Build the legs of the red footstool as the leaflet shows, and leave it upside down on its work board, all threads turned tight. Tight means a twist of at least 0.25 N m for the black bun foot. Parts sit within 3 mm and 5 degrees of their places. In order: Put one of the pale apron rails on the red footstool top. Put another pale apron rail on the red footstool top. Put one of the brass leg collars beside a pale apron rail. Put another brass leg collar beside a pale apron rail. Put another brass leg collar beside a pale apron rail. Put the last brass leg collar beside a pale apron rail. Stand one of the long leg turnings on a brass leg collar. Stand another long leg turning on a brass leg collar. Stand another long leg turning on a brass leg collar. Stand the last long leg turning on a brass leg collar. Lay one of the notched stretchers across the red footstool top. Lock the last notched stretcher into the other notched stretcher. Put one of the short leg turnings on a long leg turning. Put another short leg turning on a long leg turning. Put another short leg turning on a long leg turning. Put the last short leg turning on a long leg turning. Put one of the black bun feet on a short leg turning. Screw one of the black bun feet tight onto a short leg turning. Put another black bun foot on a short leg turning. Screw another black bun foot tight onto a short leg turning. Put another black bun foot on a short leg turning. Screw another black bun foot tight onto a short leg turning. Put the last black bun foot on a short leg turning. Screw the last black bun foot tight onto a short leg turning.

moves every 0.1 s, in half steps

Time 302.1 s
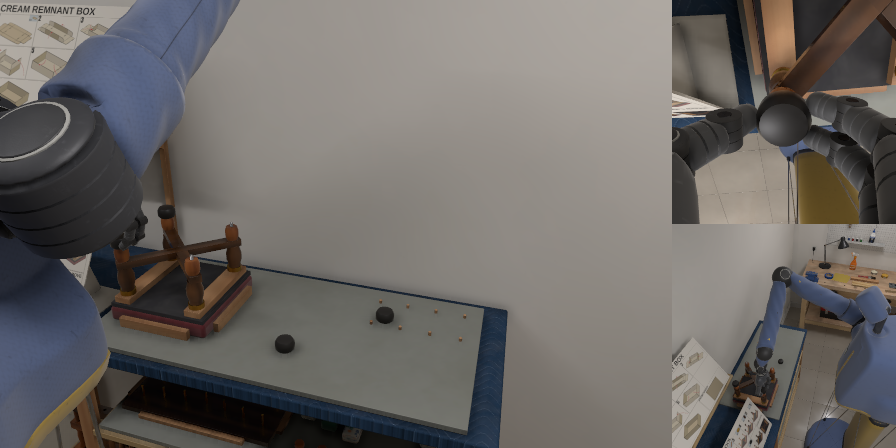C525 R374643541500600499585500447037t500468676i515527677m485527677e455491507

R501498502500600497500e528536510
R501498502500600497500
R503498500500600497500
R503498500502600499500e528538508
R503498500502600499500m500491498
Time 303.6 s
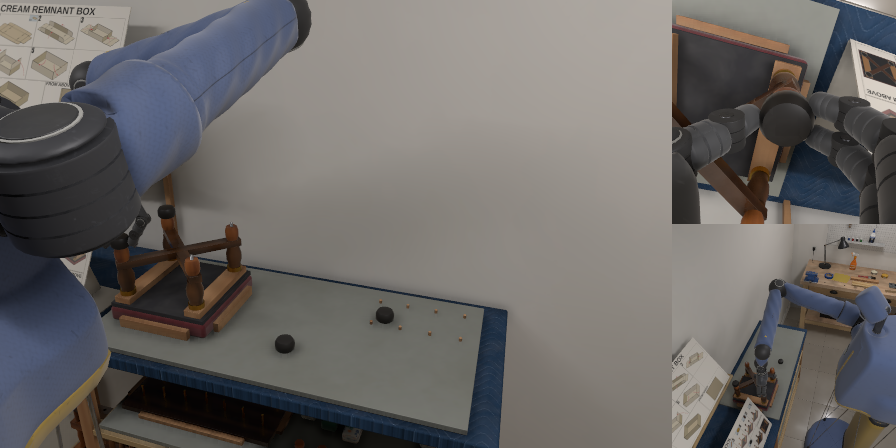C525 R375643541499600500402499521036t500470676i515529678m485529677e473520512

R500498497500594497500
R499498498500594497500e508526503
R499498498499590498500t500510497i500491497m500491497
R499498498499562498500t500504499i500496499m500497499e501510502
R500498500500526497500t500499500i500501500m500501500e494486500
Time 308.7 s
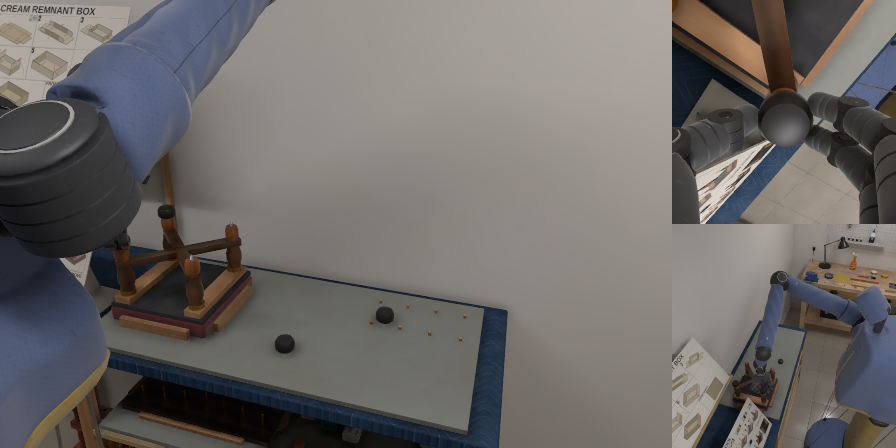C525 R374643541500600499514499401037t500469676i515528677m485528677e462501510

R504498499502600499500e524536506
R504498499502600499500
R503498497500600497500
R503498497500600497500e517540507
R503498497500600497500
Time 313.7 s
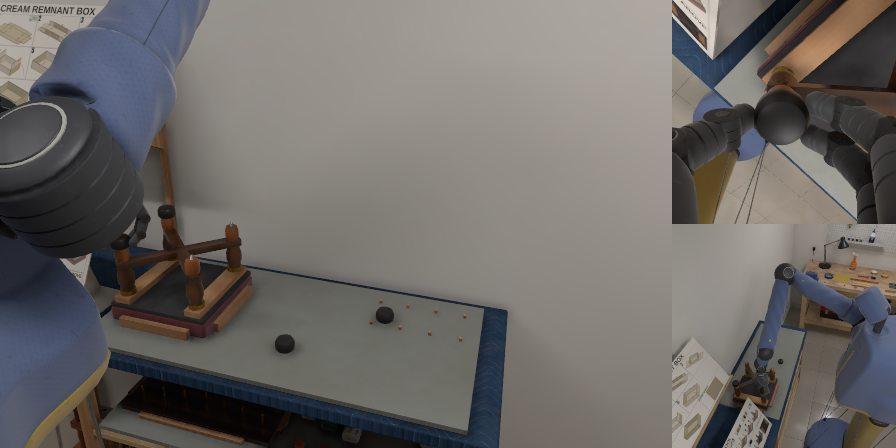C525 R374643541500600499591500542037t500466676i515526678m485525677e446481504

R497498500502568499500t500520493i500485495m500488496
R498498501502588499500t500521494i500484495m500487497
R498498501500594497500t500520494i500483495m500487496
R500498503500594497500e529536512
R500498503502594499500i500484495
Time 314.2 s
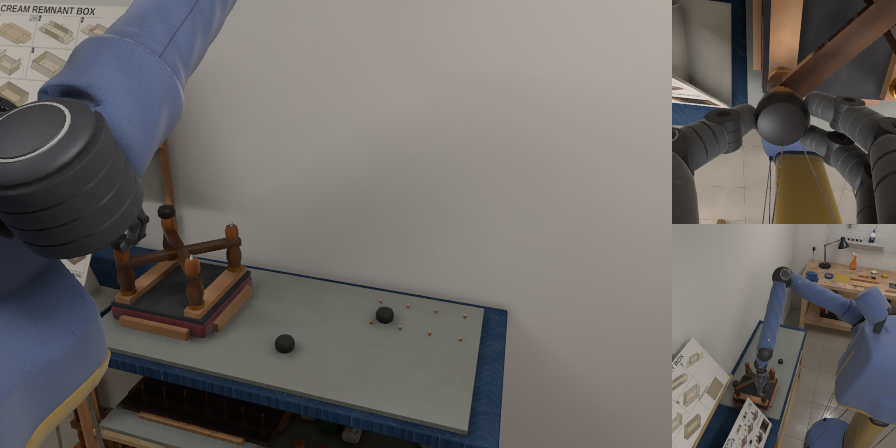C525 R374643540500600499592499461036t500467676i515525678m485524677e453490507

R500498503502596499500
R501498504502594499500e528536510
R501498504500594497500
R501498504500594497500
R503498503502594499500e525536507
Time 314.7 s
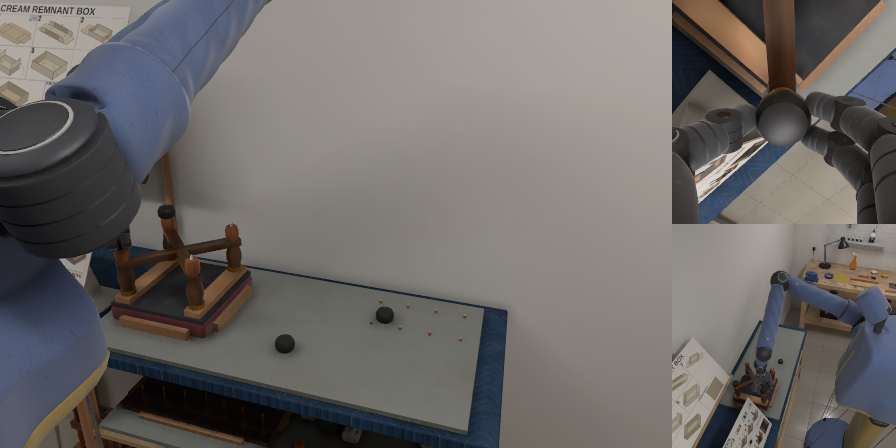C525 R374643541500600499527499404036t500468676i515526678m485525677e461500510

R505496503502594499500
R505498503500588497500
R504498502500578497500e515528505
R506498500500572497500i500481494m500485495
R506496500500570497500
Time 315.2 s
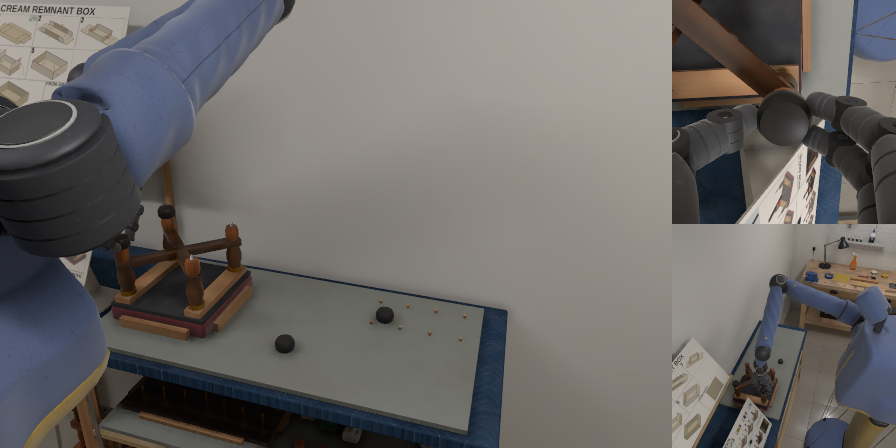C525 R374643541499600498452498412036t500468676i515527678m485526677e466508511

R506496500500570497500
R504498499502570499500e513522502
R504498499503570497500
R506496498500570497500
R506496498500570497500
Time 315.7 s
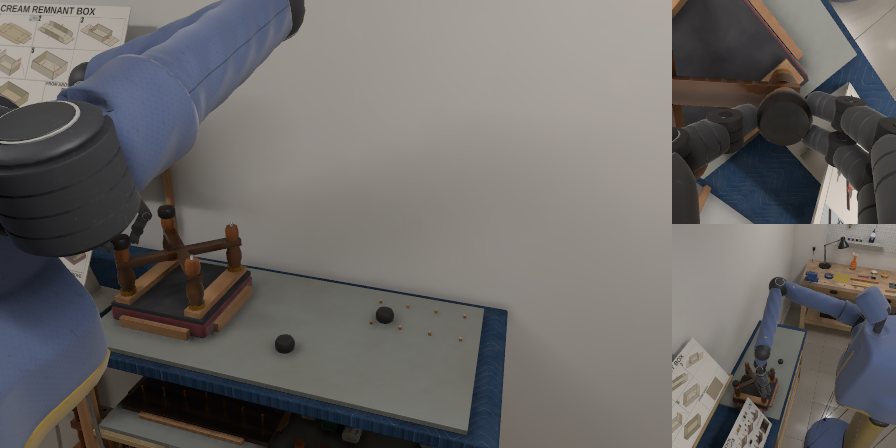C525 R374643541499600499411498454036t500469676i515527678m485526677e470515512

R504498499500572497500e510522502
R503498497500572497500
R503496497500570497500
R503496497500570497500e497494500
R503496497500570497500e490478498
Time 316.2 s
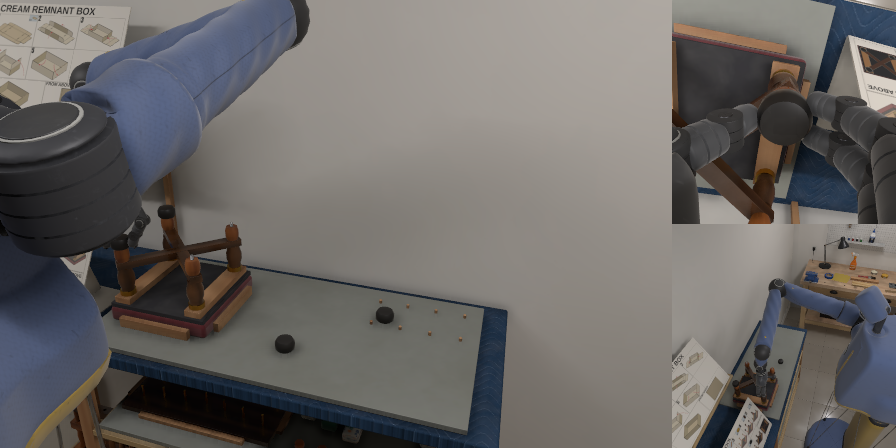C525 R374643541499600499403499525036t500469676i515527678m485526677e472519512

R503496497500572497500
R502496496500572497500e507518502
R503498497499558498500
R500498500500476500500
Rt500517495m500481495
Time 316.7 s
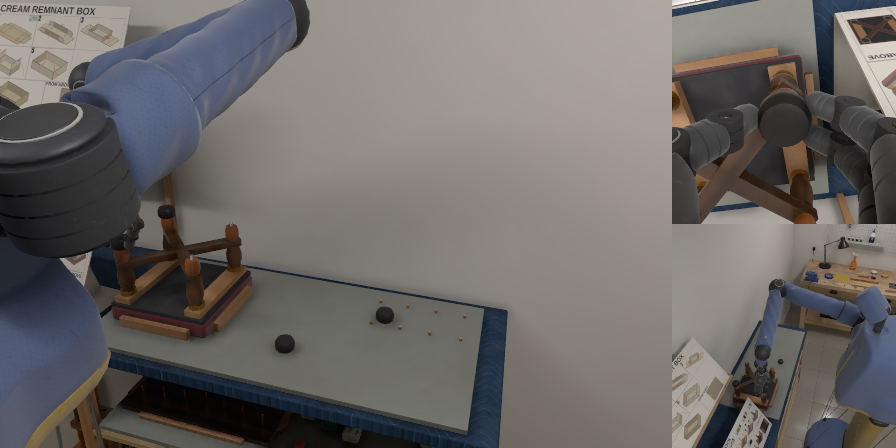C525 R374643540499600499412499547035t500469676i515526678m485527677e472519513

hold
hold
hold
R501500502t500510497i500490497m500490497
Rt500501500i500499500m500499500
Rt500499500i500501500m500501500
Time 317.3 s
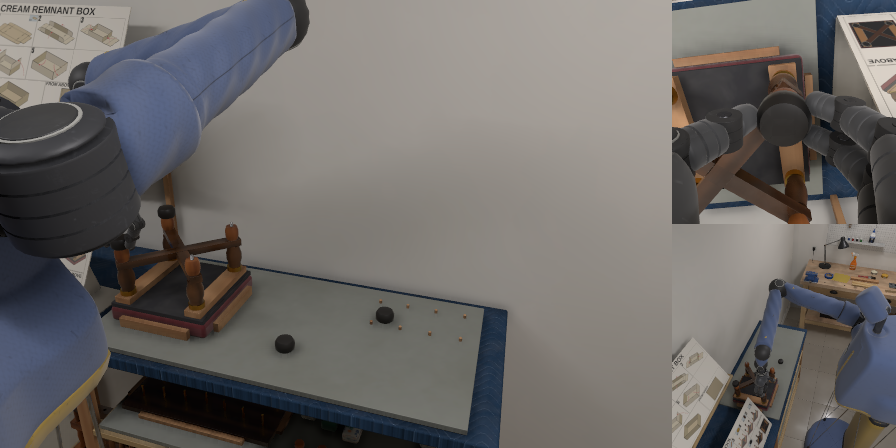C525 R374643541499600499412499547037t500468676i515527678m485527678e472519513

R500502500t500498500i500502500m500503500
Rt500497500i500503500m500504500
Rt500494500i500508499m500507500
Rt500496500i500509499
Rt500498500i500506499m500504500
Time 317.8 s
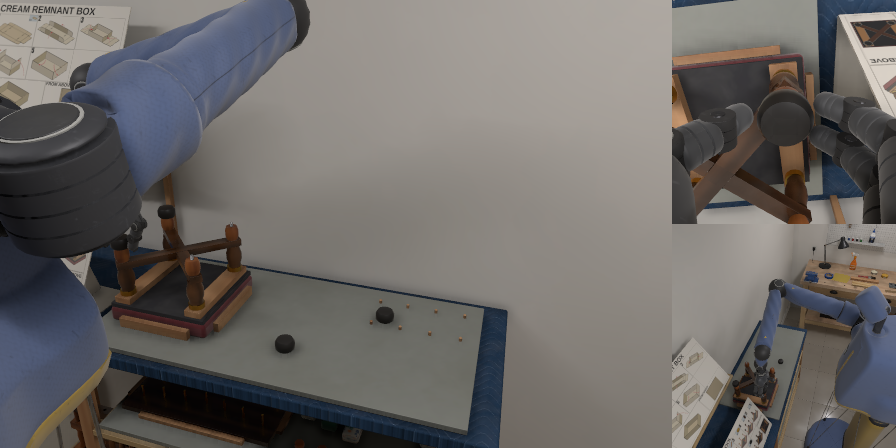C525 R375644541499600499411499546051t500462676i515535678m485535678e472519513

R497494497i500502500m500502500
R499480498
R498464501m500501500
R501446513
R506438529e505460488
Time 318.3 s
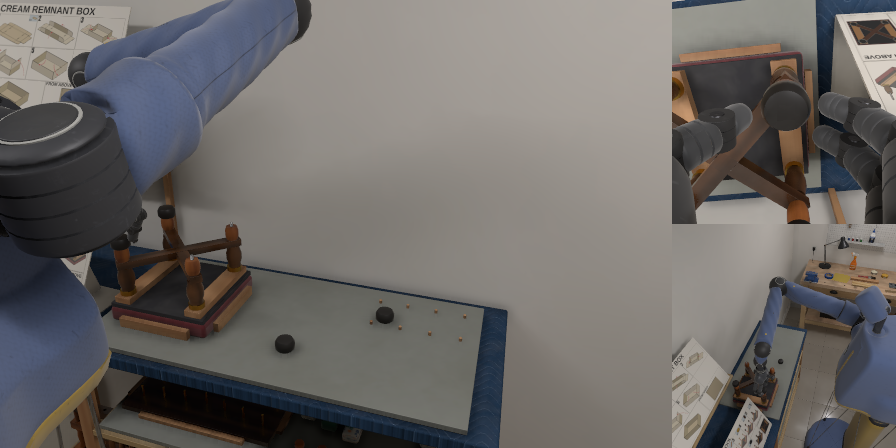C525 R375636542499600500411499546053t500462676i515537678m485537678e473515511

R518458561e499472493
R527484593502500499500e494494500
R532498607e488506505
R532500607e482506507
R534498603
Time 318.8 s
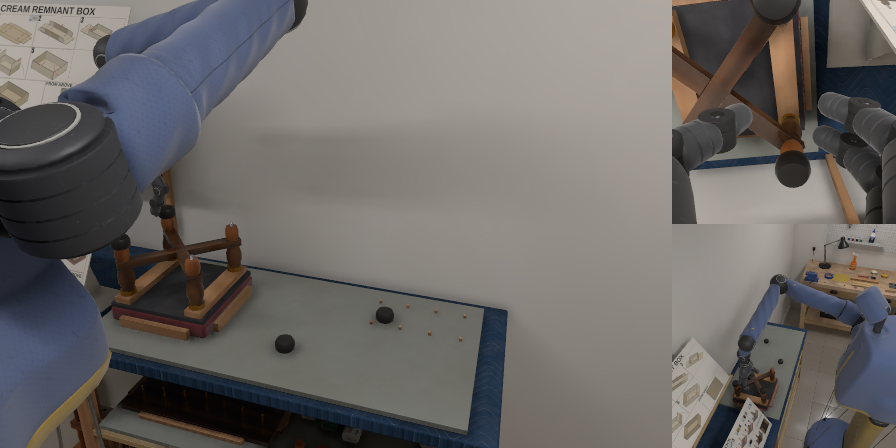C525 R383631566499600499411500546053t500462676i515537678m485537678e470511511

R531498597503502497500
R524512580
R516528558504500499500
R508542530e486528512
R501546507
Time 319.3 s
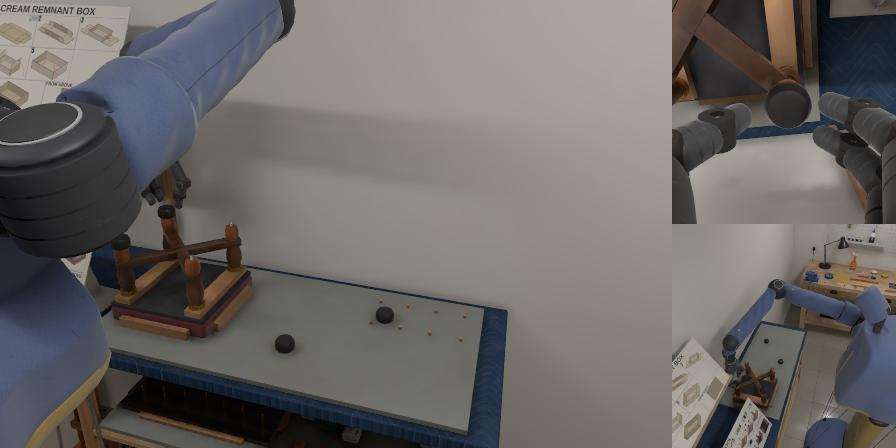C525 R390637586500600500411500547053t500462676i515537678m485537678e465516514

R497534497
R498524494t500504500i500496500m500496500
R497512497t500512500i500488500m500488500
Ri500488500
Rt500503499i500497499m500498499
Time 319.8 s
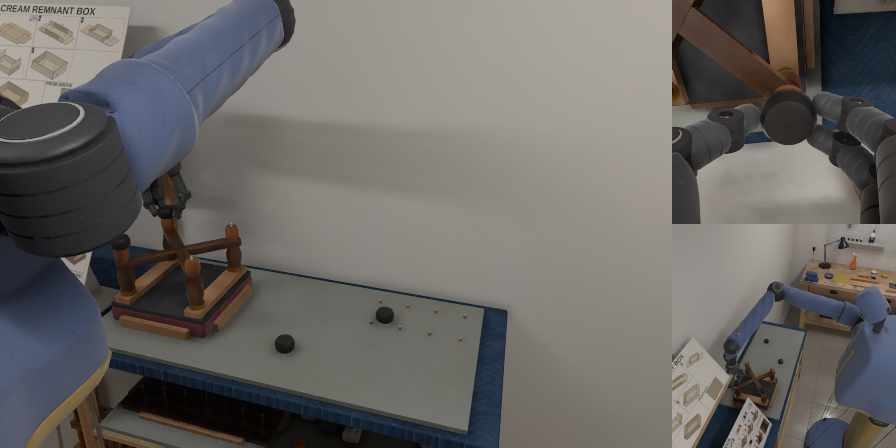C525 R390643586500600501411499546038t500470677i515531679m485530679e465520515

Rt500507497i500494498m500495498
Rt500515494i500488496m500489496
Rt500516494i500486496m500487496
Rt500518494i500483495m500484496
Rm500485496
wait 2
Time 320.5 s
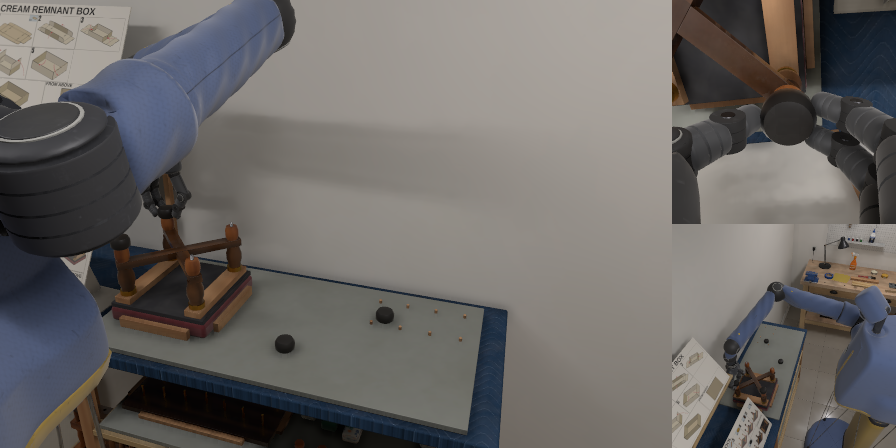C525 R390643586500600501411499546036t500471675i515531678m485529677e465520515

R496494498500512500500
R496494498500524500500
R497496497500528500500
R499496498500528500500
R497496500499522498500
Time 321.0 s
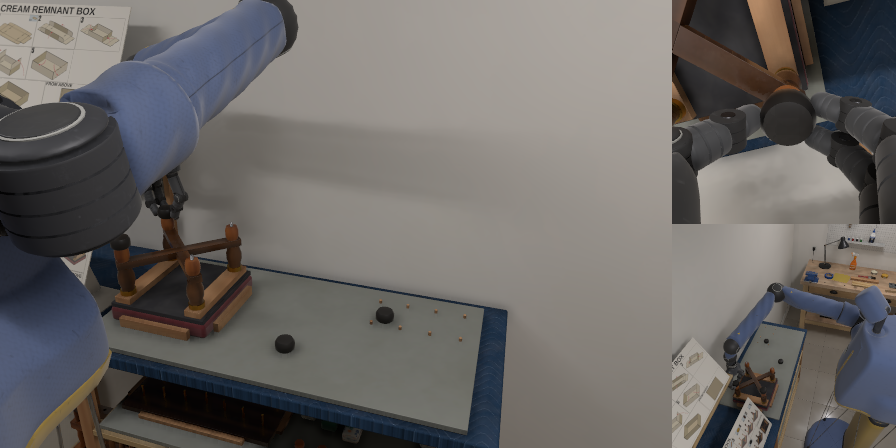C525 R390643586499600501421499562035t500471675i515530678m485528677e466523515

R497498497500498500500
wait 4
Rt500514496i500487497m500489497
Rt500505499i500495499m500496499
Rt500499500i500501500m500501500
Rt500498500i500502500m500502500
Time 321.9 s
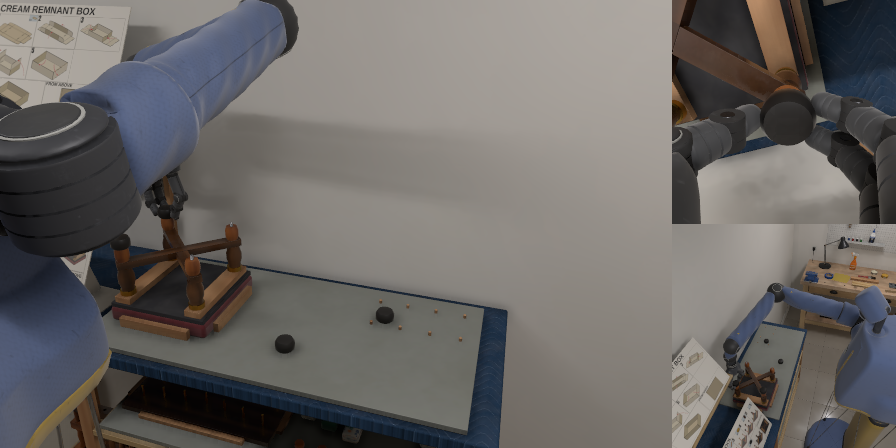C525 R390643586499600501421499561037t500470676i515532678m485529678e466523515

Rt500497500i500503500m500503500
Rt500496500i500503500m500503500
R497498500t500495500i500504500m500505500
Rt500495500i500502500
Rt500497501
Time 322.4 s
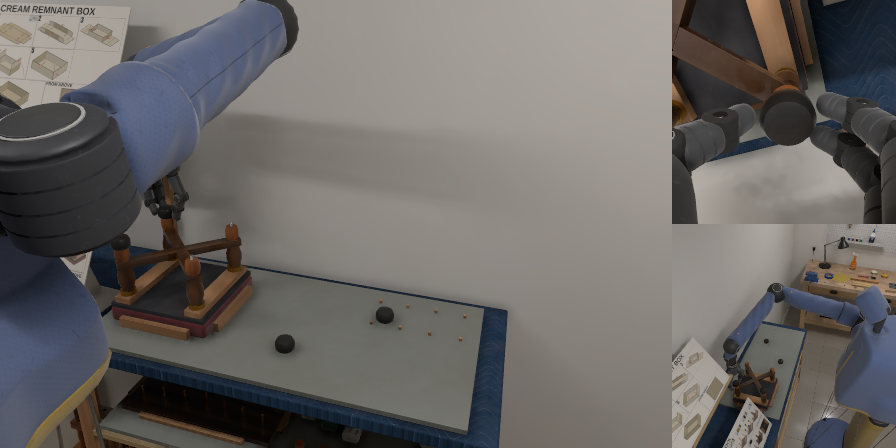C525 R390643586499600501421499561049t500464676i515536678m485535678e466523515

Rt500498501
hold
hold
R497480497
R499460496500496500500
R509438486500486500500
